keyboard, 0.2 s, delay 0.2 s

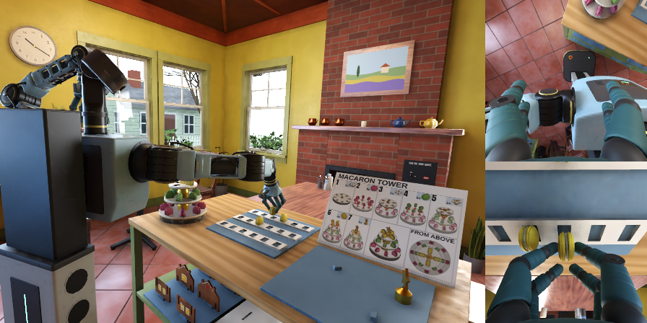R 168 388 1178, 23 94 26, -75 0 66, 18, tips 19 -17 131, 19 17 131, -19 12 129, -19 -12 129. L -565 -2 949, 0 100 0, 94 0 -35, 112, tips 19 66 131, 19 -66 131, -19 -66 131, -19 66 131. Base. Camera 451, 0 14 99, 100 -3 0

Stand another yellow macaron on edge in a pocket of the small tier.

R> a50 r23 q17 x15
